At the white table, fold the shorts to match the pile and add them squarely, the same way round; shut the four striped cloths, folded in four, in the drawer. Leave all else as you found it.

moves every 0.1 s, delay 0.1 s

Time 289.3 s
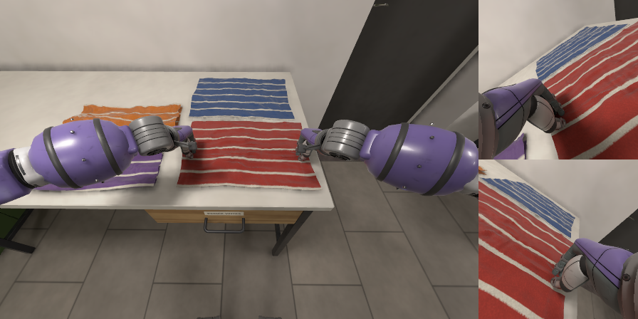C552 R550616345495600506502494600003t516536625i521553626m504555626r487552622e608553269 L461616347505600506497506400004t515465625i521446626m504445626r487448622e399555274 E500552

Rt499506500i500496499m500494500 Lt500493500i500505499m500501499
Rt500507499m500494499 Lt500492499m500500499
Rt500508499 Lt500491499
Rt500507498i499496499m501498499 Lt501493498i499503499m500502500
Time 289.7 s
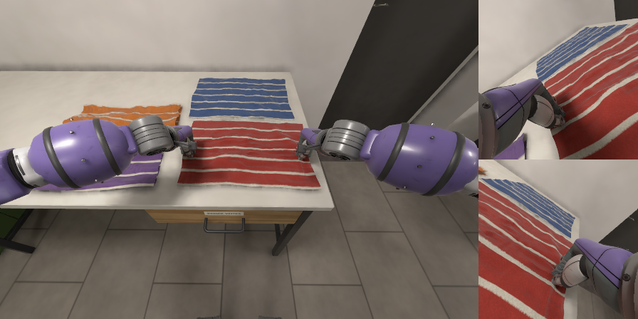C552 R550616345495600506502494600000t515539626i522550625m503549626r487547622e608553269 L461616347505600506497506400000t515461626i521451625m504448625r487453621e399555274 E500552

Rt501513495i499492497m501497498 Lt501487495i499507497m500504498
Rt501519492i498489495m501495497 Lt502481492i499511495m500506497
Rt502520492i498488495m500494497 Lt503480492i499512495
Rm500495498 Lt503482493
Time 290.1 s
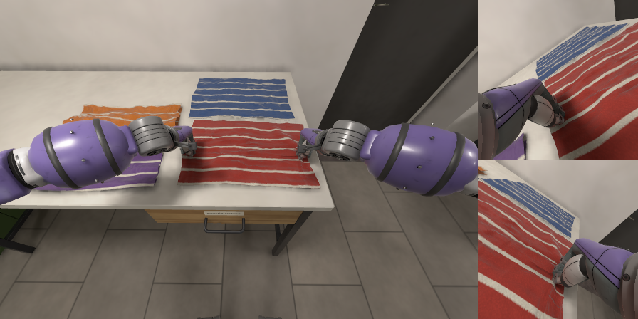C552 R550616345495600506502494600000t514542625i521548625m504547625r487547622e608553269 L461616347505600506497506400000t514457624i522451625m504450624r487453621e399555274 E500552

hold
hold
hold
hold
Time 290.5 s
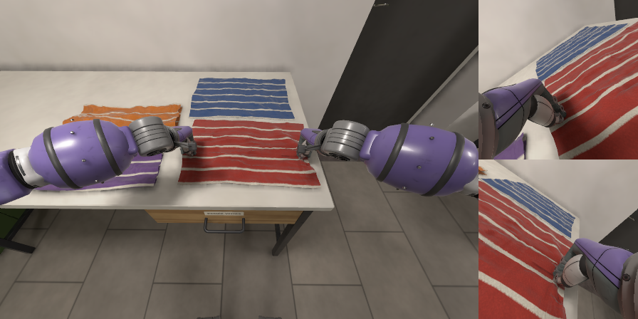C552 R550616345495600506502494600000t513542624i520548625m504547625r487547622e608553269 L461617347505600506497506400000t514456624i524451625m503451624r487453621e399555274 E500552

hold
Rt504517494i500491496m501497498r500501500 Lt502486494i496510496m501503499r500499500
Rt503508497i500498499m500502499r500504500 Lt502494497i497504498m501499500r500496501
Rt502499499i501507501m500507500r500508500 Lt501503500i499496500m500495501r500492501
Rt502496500i500506501m500508501r500508500 Lt501506501i500493501m500494501r500492500
Rt502496500i500506500m500506501 Li500493500m500494501
Rt502496500i500506500 Lt502506501i500494500
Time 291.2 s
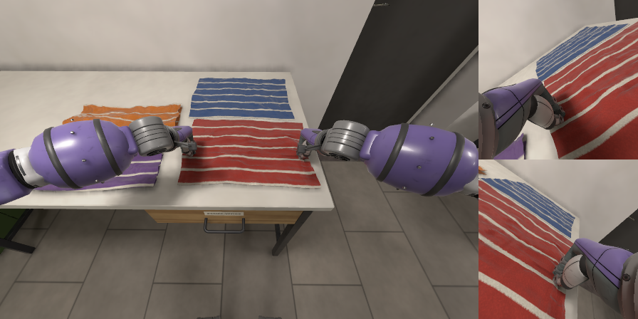C552 R550616345495600506502494600000t513541624i521550626m504553625r487554622e608553269 L461617347505600506497506400000t514458624i522449626m504447625r487446622e399555274 E500552

Rt502495501m500503501 Lm500497501
Ri500502500 Lt501507501i499498500
Rt501492501i500503500m500506501r500503500 Lt501510501i499497500m500495501r500497500
Rt501492501m500506501 Lt501510501m500494501
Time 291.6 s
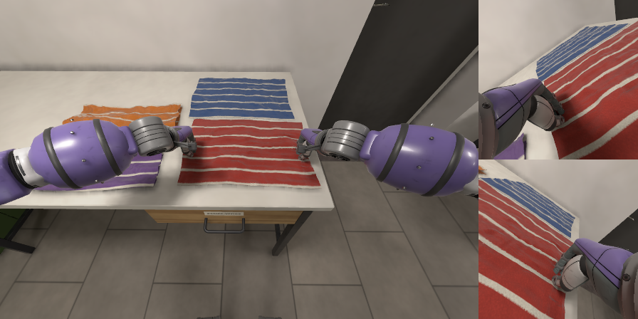C552 R550616345495600506502494600001t515539624i521556625m504555625r487556622e608553269 L461617347505600506497506400001t515460624i521444626m504444625r487444621e399555274 E500552

Rt501489501i500505500m501509500r500505500 Lt501513501i500496500m500491501r500495500
Rt500489501m501508500 Lt500512501i500497500
Rt500487501i500505500m500509500r500505500 Lt500514501i500495500m500492501r500495500
Rt500488501m500503500 Lt500512501m500494500
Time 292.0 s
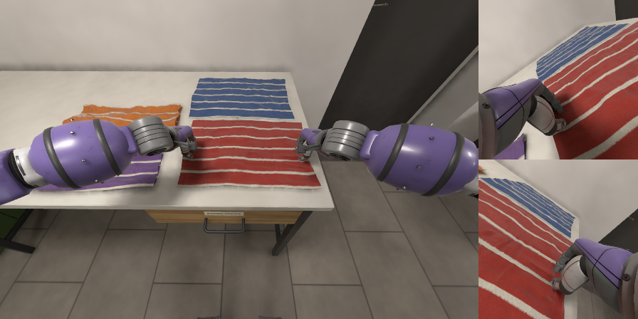C552 R550616345495600507503494600013t516533623i521560625m505563625r487561622e608553269 L461616347505600506497506400014t516468623i521440625m504437625r487439621e399555274 E500552

Rt499487501i500505500m499502500r500505500 Lt500513501i500495500m500492500r500495500
Rt499489501m499500500 Lt500511501i500496500m500498500
Rt499487501i500506500m500503500r500505500 Lt500512501i500495500m500499500r500495500
Li500496500
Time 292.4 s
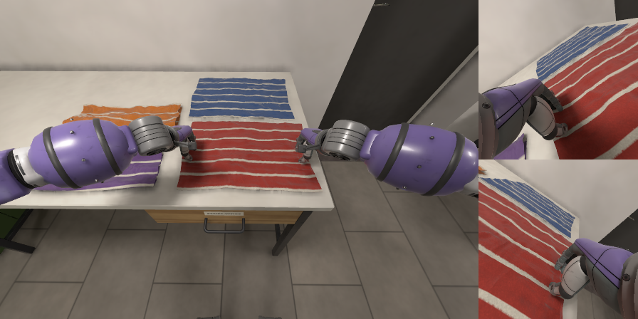C552 R550616345495600506503494600027t516524623i521566625m504567625r487567622e608553269 L461616347505600506497506400030t516477624i521434625m504429625r487433621e399555274 E500552

Rt499488501i500505500m500505500r500505500 Lt499511501i500495500m500497500r500495500
R500504499499500499500t499490501 L500504499500500501500r500496500
Rt499489500i500505500m500505500r500505500 Lt499510500i500495500m500495500r500495500
Lm500497500r500496500
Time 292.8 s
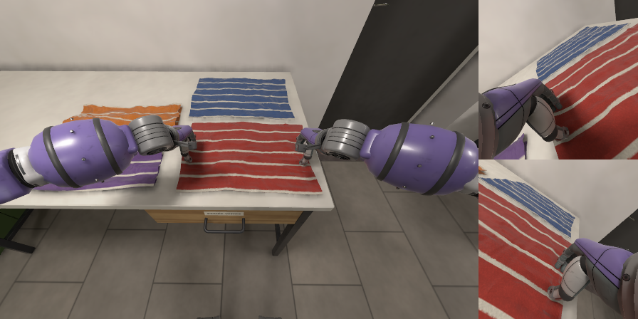C552 R550616345496600506502494600040t515517624i521572625m504572625r487572622e608553269 L461616348505600506497506400040t515483624i521428625m504428625r487428621e399555274 E500552

Rt499490500i500505500m500505500r500505500 Lt500510500i500495500m500495500r500495500
hold
Rt499491500i500505500m500505500r500506500 Lt501509500i500495500m500495500r500495500
L499504499499500501500i500496500
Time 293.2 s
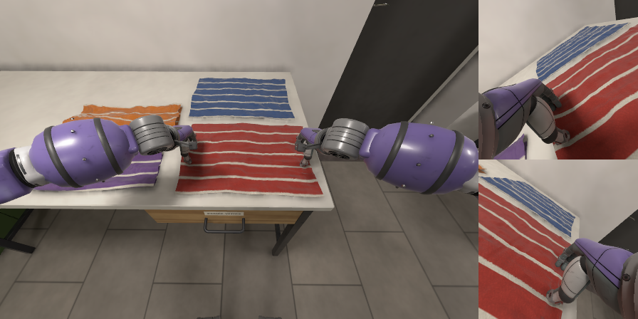C552 R550616345496600505503495600052t515510624i521577625m504578625r487577622e608552270 L461616348504600506497506400052t515489624i521423626m504422626r487422621e399555274 E500552

R500505499500500499500t500491499i500506500m500505500r501505500 Lt501509500i500494500m500495500r500495500
Rt500493500i500504500 Lt500506500i500496500r500496500
R500505498499500499500t500495500i500503500r500503500 L500504499499500501500i500497500m500497500
R500505499497500498500t500497500 L500505499498500502500
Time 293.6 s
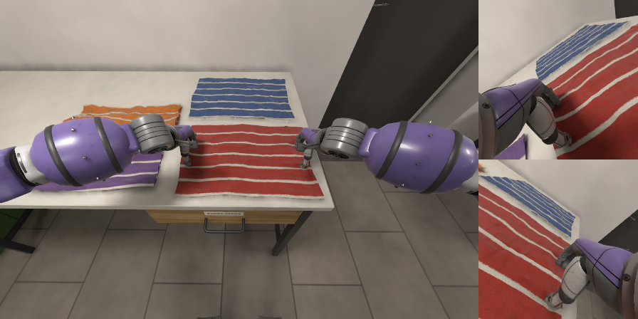C552 R550616345496600505503495600064t515504624i521583625m504583625r488583622e608552270 L461616347504600505497505400064t515496624i521417626m504417626r487417621e399555274 E500552

R500505499497500498500t500499500 L500505500497500502500t500501500
Rt500500501 Lt501500500
Rt500506501i500497500m500499500r500496500 Lt500494500i500503500m500502500r500504500
Rt501514500i500493500m500496500r500494500 Lt501486500i500506500m500503500r500506500
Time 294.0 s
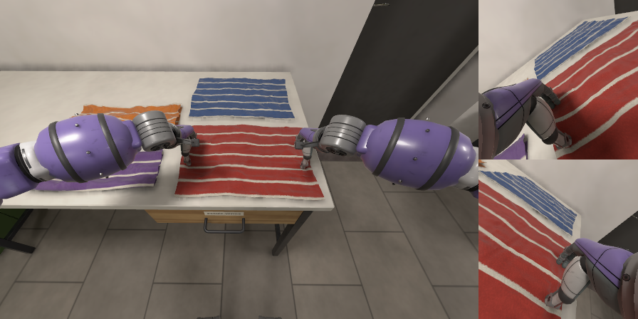C552 R550616345498600502503498600065t515504624i521584625m504584625r487585622e607552271 L461617348502600501497502400065t515496624i521416626m504416625r487416621e400555276 E500552

Rt501520499i500490500m500495500 Lt501479499i500510499m500506499
Rt501520498i500492499m500495499r500496500 Lt501483499m500506499r500504500
Rt501513499i500494499m500494500r500494500 Lt501490500i500505500m500506500r500506500
Rt500505500i500496500m500493500r500491500 Lt500497500i500503500m500505500r500507500
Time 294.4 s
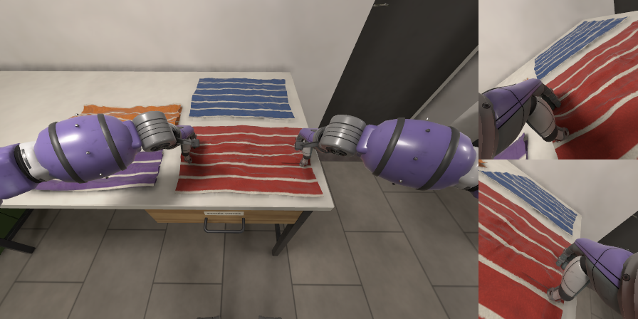C552 R550616345498600501502499600043t515519624i521574625m504579625r487579622e607552271 L461617347502600501497501400043t515481624i521425625m504421624r487422621e400555276 E500552

Rt500501500r500492500 Lt500499500m500505500r500507500
Rt500499500i500498500m500496500r500494500 Lm500504500r500505500
Rt500501500i500498500m500497500r500495500 Li500501500r500504500
Rt500500501 Lt500500501
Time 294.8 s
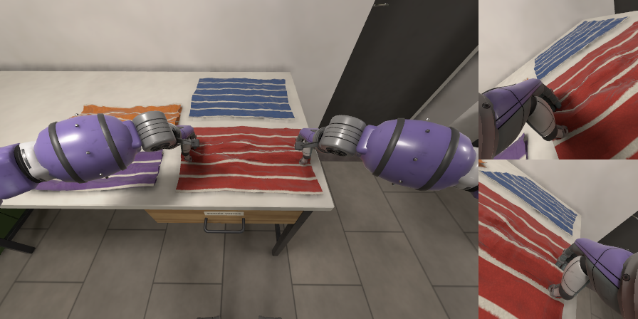C552 R550617345498600502503498600034t516522623i521570625m504573625r487569622e607552271 L461617347502600501497501400037t515479624i521428625m504427625r487430622e400555276 E500552

Rt500499500
Rm500498500r500498500 Lm500501500r500501500
Rt500499500 Lr500502500
Lm500501501
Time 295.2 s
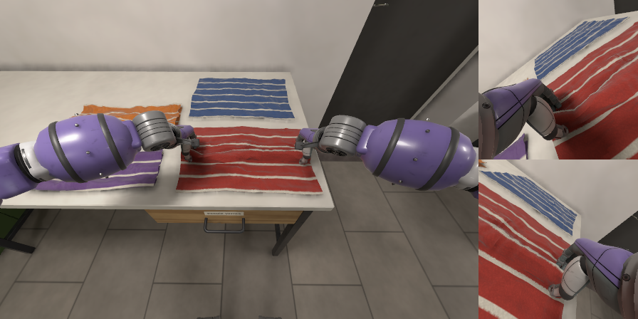C552 R550617345498600502503498600032t516522623i521569625m504570625r487566622e607552271 L461616347502600501497501400036t515480624i521429625m504428625r487432621e400555276 E500552

hold
Li500501500m500501500
Rt499499501 Lm500501500r500501500
hold
Lm500501500
Rt500498500i500501500m500501500r500501500 Lr500499500
Rt500494501i500506501m500506501r500508500 Lt500504500i500495501m500495500r500493501
Rt500490501i500511501m500511501r500512500 Lt500508500i500490501m500490500r500487501
Rt499489500i500512500m500512500r500512500 Lt500509500i500489500m500488500r500487500
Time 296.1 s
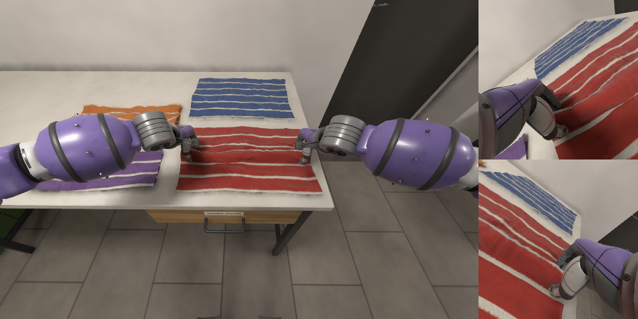C552 R550616345498600502503498600034t516522624i521571625m504571625r487567622e607552271 L461616347502600501497501400036t515480624i521428625m504429625r487433622e400555276 E500552

Rt499489500m500510500r500512499 Lt500510500i500492500m500491500r500489499
Rt499490500m500507500 Lt500509500m500493500
Rt500491500r500504500 Lt500508500i500499500
hold
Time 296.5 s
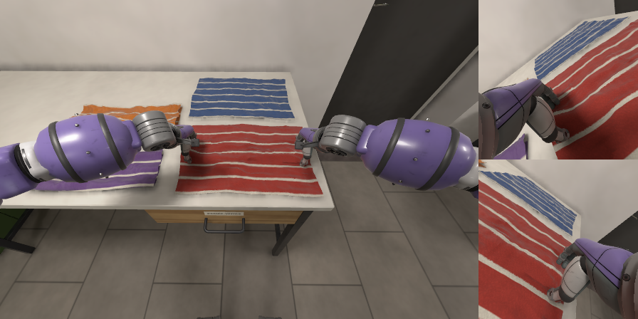C552 R550616345498600502503498600055t515513624i521583625m504584625r487582621e607552271 L461617348502600502497502400055t515487624i521417626m504417625r487418621e400555276 E500552

Rt500501500i500497500m500496500r500497500 Lt500499501i500503500m500504501r500502500
Rt500509500m500499500r500495500 Lt501492500m500502500r500504500
Rt501516499i500494499m500497499 L499504499501500500500t501485499i500506500m500503500
Rt501521498i500492499m500496499 Lt501479497i500508499m500504499
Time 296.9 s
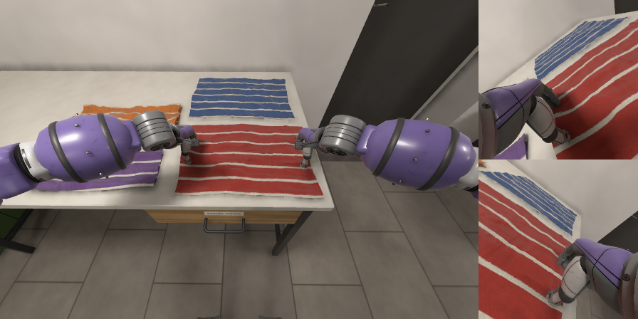C552 R550616345498600502503498600056t515511624i521581625m504583625r487581622e607552271 L461616348502600501497501400056t515489625i521419626m504417625r487419621e400555276 E500552

R501504501501500500500t501518497i500492499m500495499r500498500 L500504500t501481497i500508499m500505499r500503500
R501504501t501513498i500493500m500494500r500496500 Lt501486498i500508499m500507500r500505500
Rt501508498i500493499m500494500r500494500 Lt501491499i500507499m500507500r500507500
Rt500506499i500493499m500494500r500494500 Lt500494499i500507499m500507500r500506500
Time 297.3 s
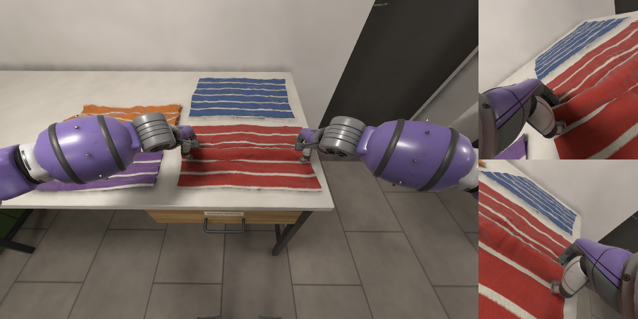C552 R550617345498600503502497600028t516532621i521572624m504578624r487577622e607552271 L461617347502600503497503400028t516468622i521428625m504422624r487423621e400555275 E500552

Rt500505499i500494499m500494500r500494500 Lt500494499i500506499m500506500r500506500
Rt500504500i500496500m500495500 Lt500495499i500505500m500506500r500505500
Rt500504500i500496500m500496501r500496500 Lt500495499i500505500m500505500r500505500
R500502499500500500500t500504500i500496500m500496501r500496500 L500502499500500500500t500496499i500504499m500504500r500504500
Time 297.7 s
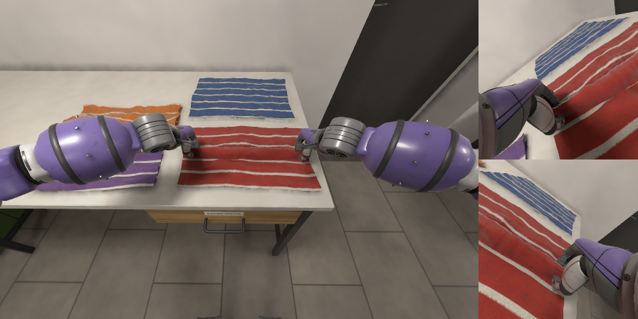C552 R550617345498600503502497600014t516539620i521565624m504571624r487570622e607553271 L461617347502600503497503400012t516460621i521436624m504430624r487431621e400555275 E500552

Rt500504499i500496499m500496500r500496500 Lt500496499i500504499m500504500r500504500
Rt500504499i500496499m500496500r500496500 Lt500497499i500503499m500504500r500503500
Rt500504499i500496499m500496500r500497500 L499502499500500500500t500497500i500503500r500503500
R500502499500501500500 Lm500502500
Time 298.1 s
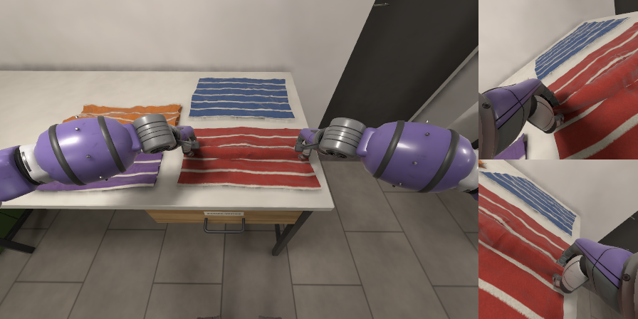C552 R550617345498600504502496600006t516543620i521561623m504566624r487565622e607553270 L461617347502600503497503400003t516456620i521441623m504435624r487436621e400555275 E500552

Rt500504499i500496500m500498500r500498500 Lt500497499i500503499m500502500r500502500
R500503499500500500500m500498500r500498500 L500502500500499500500t500496498i500504499m500503500r500503500
Rt500504499i500495499m500498500r500498500
R500503499500500500500t500505499m500497500r500498500 L500502500500500500500t500496499
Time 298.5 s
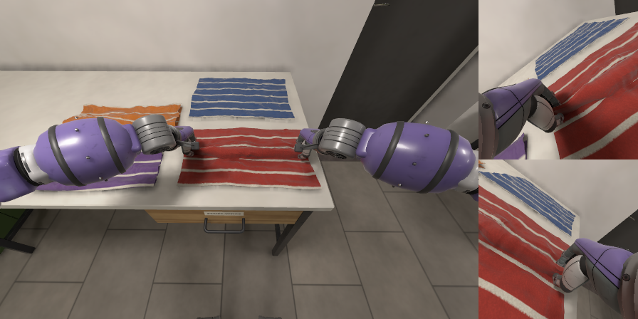C552 R550617345498600504503496600003t516543621i521559624m504564624r487562622e607553270 L461617347502600504497504400001t516456620i521441623m504438623r487439621e400555275 E500552

Ri500495499r500498500
Rt500506498r500498500 L499502499500500500500t500495499i499504499r500501500
R500503499t500506498i499494499m500498500r500498500 Lm500502500
Rt500507498i499493498 L500502500t500495498i500505499
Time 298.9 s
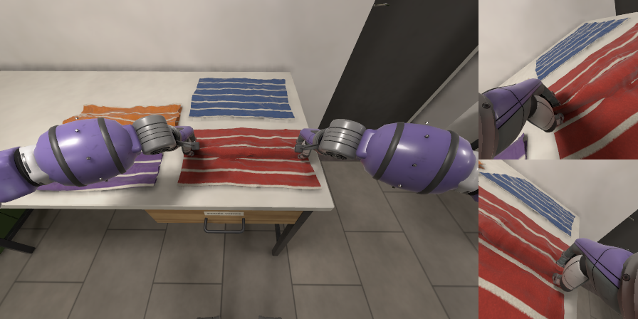C552 R550617345498600505503495600001t517544621i521559624m504561624r487559622e607553270 L461617347502600504497505400000t516455621i521441624m504439623r487441621e400555275 E500552

Rm500498500r500499500 Lt501494498i500506499m500502500r500501500
Rt500508497m500498499r500498500
Ri500492497m500497499 Li500506498r500501500
Lt500493497i500507498m500502500r500502500
hold
Lt500492497
Ri500492498
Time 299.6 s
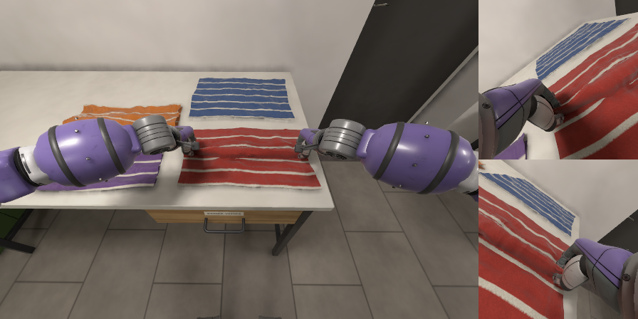C552 R550617345498600505503495600000t516544621i521559625m504559624r487556622e607553270 L461617347502600505497505400000t516456621i521442624m504441624r487444621e400556275 E500552

R500499499 L500498500500500500500
R500493500500500500500 L500492500m500502499
R500485501501499501500t501508497 L499484500501500499500r500501500
R500477501502499501500i499492497r500499500e506488499 L499477500502500498500i499508497e493488499
R500473501503500501500e506487499 L499473501503500499500
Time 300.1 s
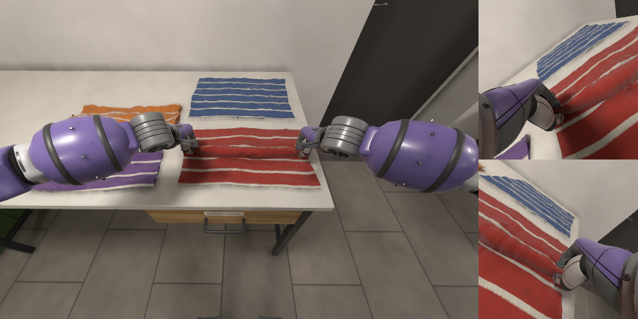C552 R550614345498600505503495600000t516545621i521558625m504558624r487556622e608552270 L461613347502600505497505400000t516455621i521442625m504442624r487444621e399554274 E500552

R500474503505500501500t501508497m500499500e505489498 L500474502504499499500m500501500
R500475505506500501500e504493497 L499475504506499499500t501492497
R500474506507500501500e504494497 L499474505508500499500
R500476506507500500500t501509497 L499476505507500499500
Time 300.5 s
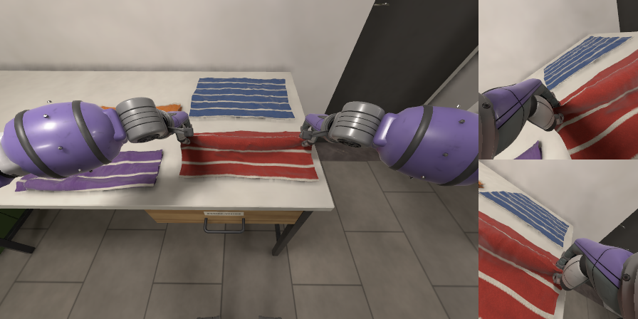C552 R550602346496599513502488599000t516545622i521558625m504558624r487555622e610547269 L460602348504599512498512401000t516455621i521442625m504442624r487445621e396549274 E500552

R499476506508499500500 L498476505507499499500
R500476507508499501500m500498499 L499476505508499499500
R500476506507500501500i500491497r500499500 L499476505508500499500
R500479508509500500500 L499480506509499500500
